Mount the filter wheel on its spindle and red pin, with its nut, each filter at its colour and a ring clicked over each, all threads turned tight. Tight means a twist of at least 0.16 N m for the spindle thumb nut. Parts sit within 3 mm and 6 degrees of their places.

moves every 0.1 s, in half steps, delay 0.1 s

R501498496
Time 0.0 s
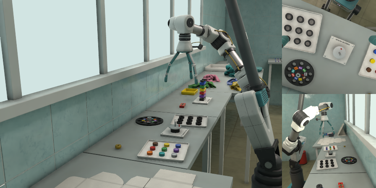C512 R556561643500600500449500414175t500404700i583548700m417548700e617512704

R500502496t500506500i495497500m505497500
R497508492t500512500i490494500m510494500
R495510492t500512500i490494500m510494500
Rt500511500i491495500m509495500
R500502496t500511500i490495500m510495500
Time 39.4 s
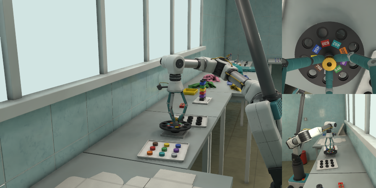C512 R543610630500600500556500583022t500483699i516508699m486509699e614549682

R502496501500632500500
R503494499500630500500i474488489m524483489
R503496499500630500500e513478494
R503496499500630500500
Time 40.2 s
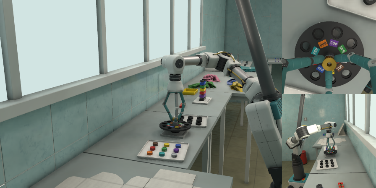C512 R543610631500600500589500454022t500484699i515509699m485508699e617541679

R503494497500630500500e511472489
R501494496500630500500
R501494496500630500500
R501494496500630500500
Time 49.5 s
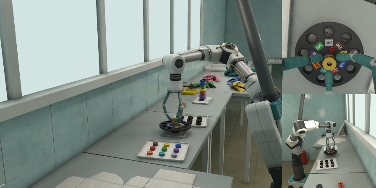C512 R543609631500600500447500415034t500478699i520512699m479512699e621530674

R501500498500388500500
R501498498500376500500t500499500
R501498498500370500500t500499500e493532517
R501498496500370500500
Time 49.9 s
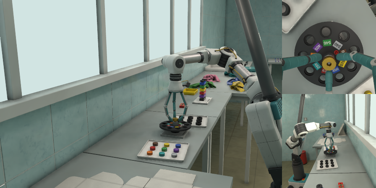C512 R543610631500600500510500400035t500476699i521512699m479512699e619535677

R501498496502370501500
R501498496502370501500
R501498498500370500500e491530512
R501498498500370500500
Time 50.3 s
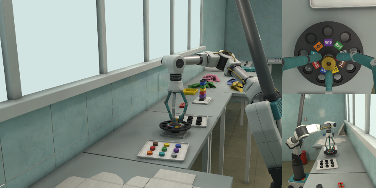C512 R543610631500600500570500429035t500476699i521512699m479512699e618540679

R501498498500370500500
R501498496502370501500
R499498497502370501500e493524508
R501498496502370501500
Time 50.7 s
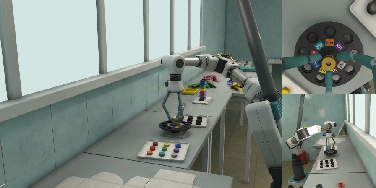C512 R543610631500600500600500508035t500476699i521512699m479512699e616545681

R501498496500370500500
R501498496501370498500
R501500498501370498500e491528507
R499498497500370500500
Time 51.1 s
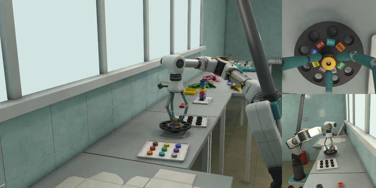C512 R543610631500600500573500568035t500476699i521512699m479512699e615549682

R501498496500370500500
R501498498500370500500e495524507
R501498498500370500500
R501496496500368500500
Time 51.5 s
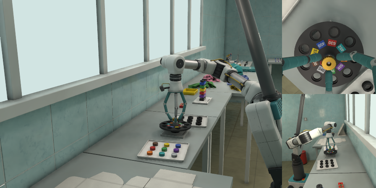C512 R543610631500600500495500600035t500476699i521512699m479512699e613553683

R501498496500370500500e494522504
R499498497500370500500
R501498498502374501500
R501498498500392500500
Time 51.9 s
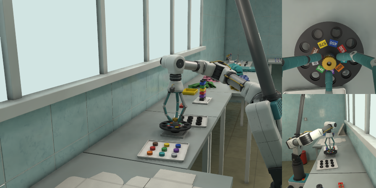C512 R543610631500600500426500568035t500476699i521512699m479512699e612556683

R501498496500418500500e499514504
R501498496501452498500
hold
hold
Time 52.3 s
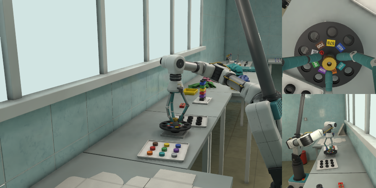C512 R543610631500600500404500528035t500476699i521512699m479512699e611558683

hold
hold
Rt500504500i496498500m504498500
hold
Rt500504500i496498500
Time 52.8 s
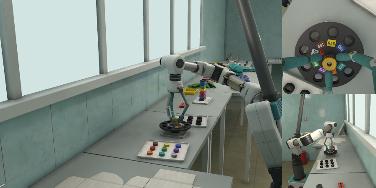C512 R543610631500600500404500527034t500477699i520511699m480511699e611558683

Rt500504500i496498500m504498500
Rt500504500i501500500
Rt500504500i501500500m499500500
Rt500506498i490494497m509495497
Rt500512495i481489493m517490493
R499498497499516502500i483490494
R501498498499542502500t500514495i481490493m519490493
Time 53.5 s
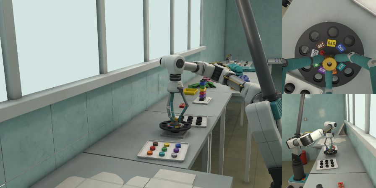C512 R543610631500600500404500527023t500483699i516509699m484509699e611558683

R501496498500574500500t500513496
R501496498500602500500t500514496e505486498
R500496496500620500500i480491493m516488494
R500496496502628501500
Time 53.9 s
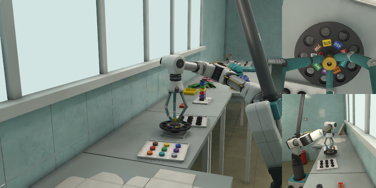C512 R543610631500600500419500559022t500483698i517508699m486509699e612557683

R499496497502630501500t500515495i478491492m518487492e509484499
R501498498500630500500
R501496498500630500500i479491492e510480497
R501496498500630500500t500518494i477490491m522486491
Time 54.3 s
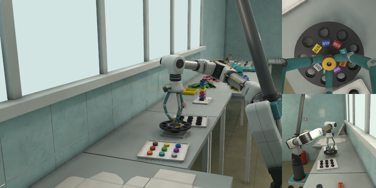C512 R543610631500600500483500599022t500483699i516508699m485508699e613553683

R501496498500630500500t500514495i480492493m517489493
R501496498502630501500t500516494i478490491m520487491e513480499
R501496498499632502500t500514496i481492493m517488493
R501496498500632500500i480491493m518488493
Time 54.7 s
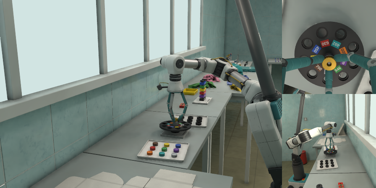C512 R543610630500600500548500588022t500483698i516508699m485508699e614550682

R501496498500630500500t500517494i478490491m521487491e508478495
R501496498500630500500t500514496i482492494m517489493
R501496498502630501500t500515495i481491493m519488492
R503496499502630501500t500513496i482492494m517489493
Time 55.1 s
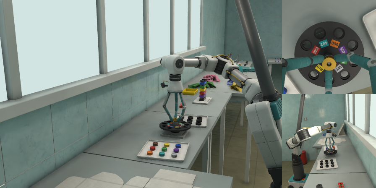C512 R543610630500600500598500519022t500483698i516509699m485508699e616546681

R503496499500630500500i482492493e507480492
R503496499500630500500t500515495i479490492m520487491
R503496499500632500500t500518494i477489491m523485490e510474491
R501496496500632500500t500515495i480490492m520487491
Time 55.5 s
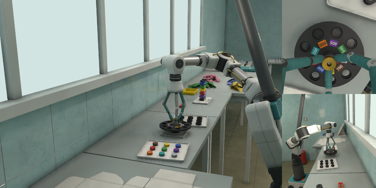C512 R543610631500600500589500454022t500483699i515509699m485508699e617542680

R501496496500630500500t500517494i477488491m523486490
R501496496500630500500t500515495i480490492m520487491e507474488
R501496498500630500500t500513496i482492494m518489493
R501496496502630501500
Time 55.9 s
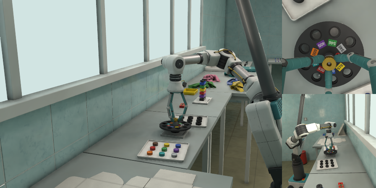C512 R543610631500600500521500402022t500483698i515509699m485508699e619537678

R501496496502618501500i482491493
R501496496500596500500m517488493e507476488
R501496498500564500500t500507498i491495497m509494497
R501496498500534500500t500501500i500501500m500500501
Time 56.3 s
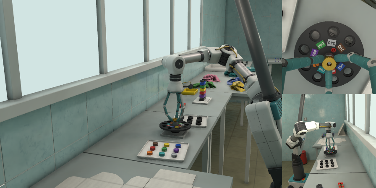C512 R543610631500600501459501409022t500483698i516509699m485508699e620532675

R501496498t500499500i501501500m499500500
Rt500498500i501501500m499500500
Rt500498500i501501500m498500499
Rt500497500i502501500m498501500
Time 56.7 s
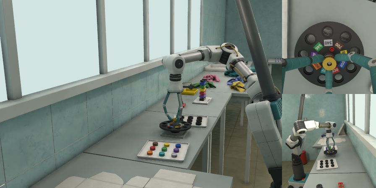C512 R543610631500600500440500420027t500481699i518510700m483510700e621530674

Ri502501500m497502500
Rt500498500i503502500
Rt500498500
Ri501501500m499501500
R501498496500484500500t500498501
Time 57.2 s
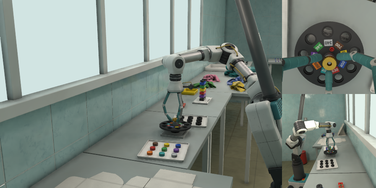C512 R543610631500600500440500420034t500478699i521512700m480511700e621530674

R501498496500458500500
R501498496500426500500
R501498498500398500500
R501496498500380500500
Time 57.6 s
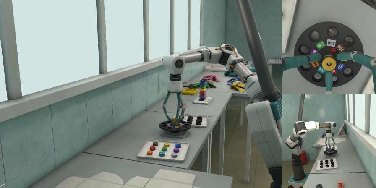C512 R543610631500600500465500406036t500476700i521512700m479512700e620532675

R501498498500372500500e493532517
R501498496500370500500
R501498496502370501500
R501498496502370501500
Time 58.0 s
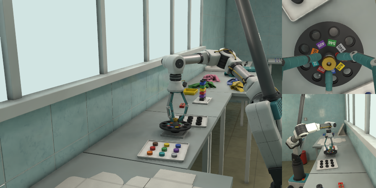C512 R543610631500600500529500404036t500476700i521512700m479512700e619537678

R501498498500370500500e491530512
R501498498501370498500
R501498498500370500500
R501498496500370500500
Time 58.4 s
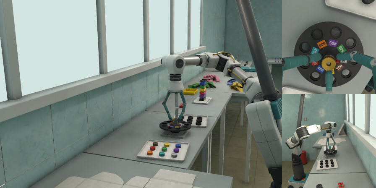C512 R543610631500600500592500460036t500476700i521512700m479512700e617542680

R499500497500370500500e496530511
R501498496500368500500
R500498496502368501500
R501498496500370500500e495526509
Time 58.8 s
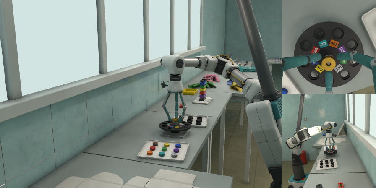C512 R543610631500600500593500536036t500476700i521512700m479512700e616546681

R501498498500370500500
R501498498500370500500
R501496498500370500500e493524506
R501496496502370501500
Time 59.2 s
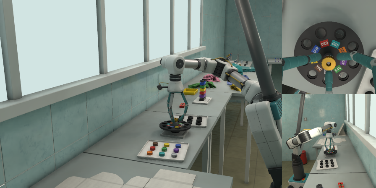C512 R543610631500600500550500587036t500476700i521512700m479512700e614551682

R500498496500370500500
R501500496500368500500e494520504
R501500498500370500500
R501498498500382500500
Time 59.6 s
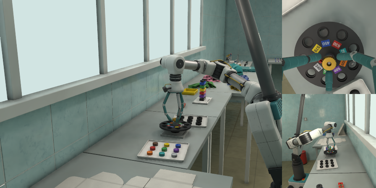C512 R543610631500600500465500594036t500476700i521512700m479512700e613554683

R501496496500406500500
R501498498501436498500
R499498497502466501500
hold
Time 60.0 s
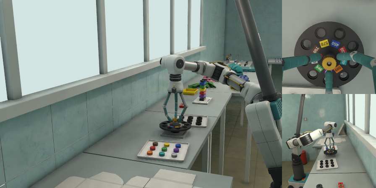C512 R543610631500600500424500565036t500476700i521512700m479512700e612557683

R501498496
hold
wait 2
Rt500504500i497498500m503499500
Rt500506500i495497500m505497500
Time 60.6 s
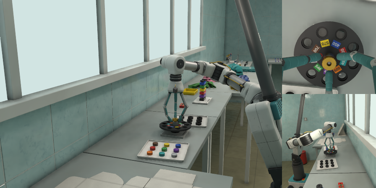C512 R543610631500600500421499561036t500476700i521512700m479512700e612557683

Rt500506500
Rt500506500i495497500m504497500
Rt500501500i495497500m505497500
Rt500502499i498499499m502499499
Rt500510496i489493495m511494495
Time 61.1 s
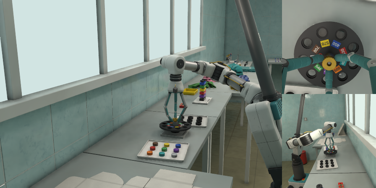C512 R543610631500600500421499561023t500482699i516509699m485509699e612557683

Rt500519493i479488491m520488491
R501498498500504500500t500523491i472484487m527485488
R501496498500530500500t500516495i481488493m519490493
R501496498500560500500e506492500
R499496497500594500500t500517494i478487491m521487491
R499496497500616500500t500515495i479490492m517488493
